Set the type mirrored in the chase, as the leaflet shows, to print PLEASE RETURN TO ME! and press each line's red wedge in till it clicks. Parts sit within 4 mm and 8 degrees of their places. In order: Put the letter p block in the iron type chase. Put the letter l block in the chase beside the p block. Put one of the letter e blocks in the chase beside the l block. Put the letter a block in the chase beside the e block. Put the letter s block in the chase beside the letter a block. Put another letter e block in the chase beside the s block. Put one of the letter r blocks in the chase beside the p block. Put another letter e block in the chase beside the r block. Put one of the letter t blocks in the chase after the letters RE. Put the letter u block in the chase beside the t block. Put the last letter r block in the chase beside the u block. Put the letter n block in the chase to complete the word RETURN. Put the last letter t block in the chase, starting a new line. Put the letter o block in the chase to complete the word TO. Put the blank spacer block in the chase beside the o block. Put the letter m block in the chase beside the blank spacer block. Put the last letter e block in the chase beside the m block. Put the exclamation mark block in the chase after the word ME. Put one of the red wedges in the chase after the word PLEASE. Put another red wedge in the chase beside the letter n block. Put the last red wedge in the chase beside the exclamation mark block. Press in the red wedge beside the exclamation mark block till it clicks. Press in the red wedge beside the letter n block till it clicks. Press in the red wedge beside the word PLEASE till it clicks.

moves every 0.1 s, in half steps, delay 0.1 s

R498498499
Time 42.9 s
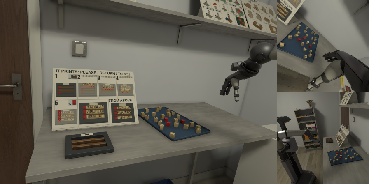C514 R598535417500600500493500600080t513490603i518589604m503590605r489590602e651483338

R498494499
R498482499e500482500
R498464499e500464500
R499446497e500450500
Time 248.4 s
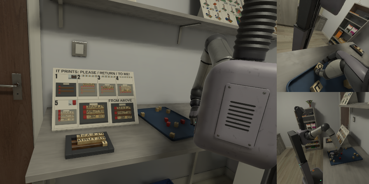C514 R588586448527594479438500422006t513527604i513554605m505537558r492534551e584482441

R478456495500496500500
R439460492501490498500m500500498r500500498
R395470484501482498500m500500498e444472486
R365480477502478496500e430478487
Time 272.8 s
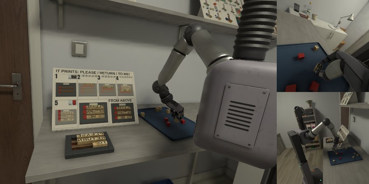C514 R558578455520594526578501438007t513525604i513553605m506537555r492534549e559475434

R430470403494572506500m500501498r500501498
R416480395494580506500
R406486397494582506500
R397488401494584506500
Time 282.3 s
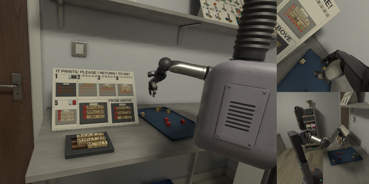C514 R530557489505600497465505593015t513520604i512560605m505537562r492533555e607521443

R572508637504500500500
R569522637505500503500
R560542625504500505500
R548562608505500507500
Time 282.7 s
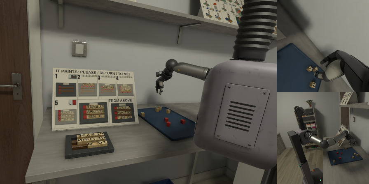C514 R544562516503600498464503593015t513520604i512560605m505537562r492533555e607521443

R534572580
R521576550504500505500
R509560525
R501538510
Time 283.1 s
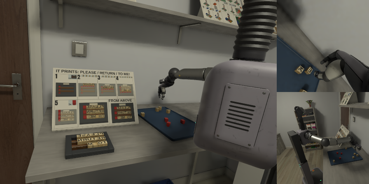C514 R548574525501600499464501593015t513520604i512560605m505537562r492533555e602517445

hold
R499504497
R499498497
hold
hold
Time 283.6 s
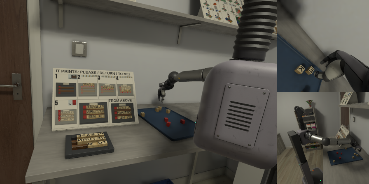C514 R548576525500600500464500593015t513520604i512560605m505537562r492533555e602516446

hold
hold
hold
R497496496
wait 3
R501518498t499499500i500501500
R500540500
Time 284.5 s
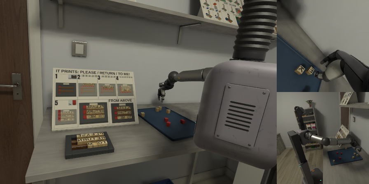C514 R547576525500600500464500593015t513520604i512560605m505537562r492533555e602516446

R500554500
R499554497t500499500
R499540497
R499528497
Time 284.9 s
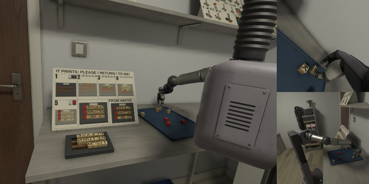C514 R547585525500600500464500593017t513519604i513561605m505537562r492533555e598515447

R499514497
R499508497
hold
hold
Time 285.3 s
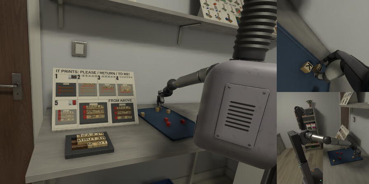C514 R547588525500600500464500593017t513519604i513561605m505537562r492533555e596515447

hold
Rt500503500i500496500
Rt500504500i500495500
Ri500495500
Rt500503500i500495500
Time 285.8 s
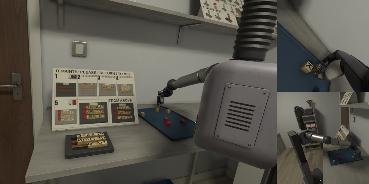C514 R547588525500600500464500593012t513522604i513557605m505537562r492533555e596515447

Rt500503500i500495500
Rt500503500i500495500
Rt500503500
Ri501496499
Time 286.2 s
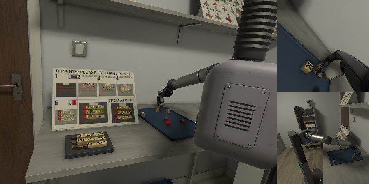C514 R547588525500600500464500593009t513523605i513553606m505537562r492533555e596515447

Rt500507498i501492497m500500498r500501498
Rt501511497i502488496m500500497r500500497
hold
R499488497t501512497m500500497r500500498
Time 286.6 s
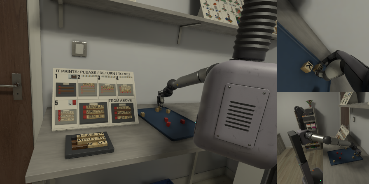C514 R547588525500600500464500593008t513524604i513552605m505537559r492534553e596515447

R499478497r500500498
R499464497m500500497r500500498
R499454493
R490442467496500500500m500500497r500500498
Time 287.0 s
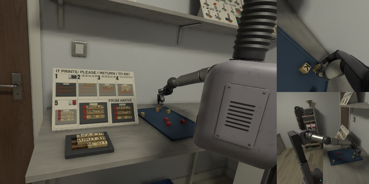C514 R547583525500600500464500593007t513524604i513552605m505537557r492534551e599515447

R477436438492500498500
R464436403490498497500
R451440380488498496500m500500498r500501498
R442448364488500496500
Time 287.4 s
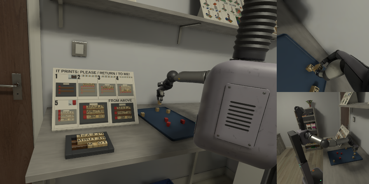C514 R542573511501600495464505593007t513524604i513552605m505537555r492534549e608523443

R436456358490500497500
R430464355492500498500
R426470355m500501499r500501499
R421476355
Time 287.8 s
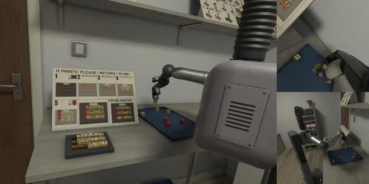C514 R530566486502600491464510593008t513524604i513552605m505537553r492535548e609524442

R418480358
R415484359500498500500
R412486359502498501500
R410490360504498502500e396402521
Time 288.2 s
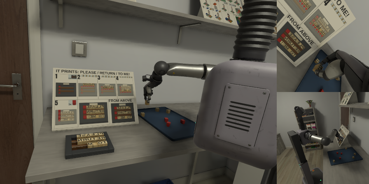C514 R515562462502600492463509593008t513524604i513552605m505538553r492536547e599511446

R409494362505498503500
R406498363505498503500
R403500364507500504500
R402504365509500505500
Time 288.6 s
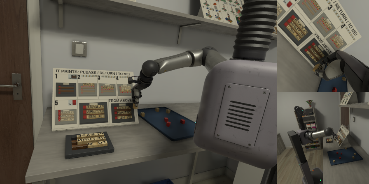C514 R499561438501600496463504593008t513524604i513552605m505538553r492536547e574494447

R401508367511500506500e328460448
R400512369513498505500e331480434
R399516371515498506500
R398524372515498506500
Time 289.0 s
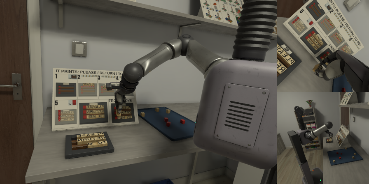C514 R481563415498600504463496593008t513524604i513552605m505538553r492536547e543488435

R401534376514498508500
R410548385514498508500
R422558401512498507500
R443564428511498506500
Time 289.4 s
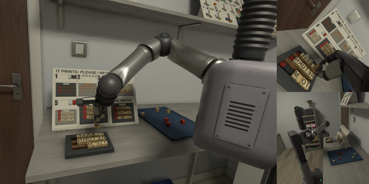C514 R464571395495599513462486592008t513524604i513552605m505538553r492536547e520494416

R463562455
R482546479504500502500
R493524492502500501500
R499508497
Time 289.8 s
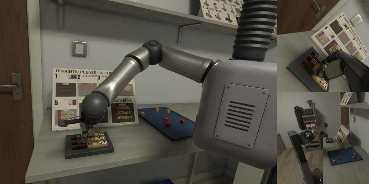C514 R459580390494599516463483591008t513524604i513552605m505538553r492536547e513501409

hold
hold
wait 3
R502500501t502512497r500501500
hold
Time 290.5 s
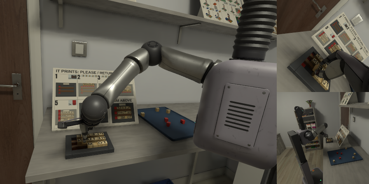C514 R459580390493598516462483591008t513524604i513552605m505538553r492536547e513501409

R502500501
hold
hold
R500506500502502501500
R500514500503504499500
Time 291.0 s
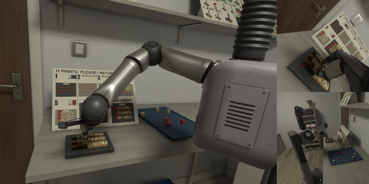C514 R459581390493598516462483591008t513524604i513552605m505538553r492537547e513501409

R500520500
R500522500
R501518498
R501512498
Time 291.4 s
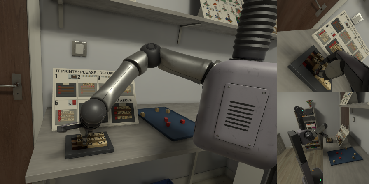C514 R459584390494598517464482591008t513524604i513552605m505538553r492537547e512504408

R504510497497500501500
R504508497492500498500
R504510502485500494500
R501512507478500490500
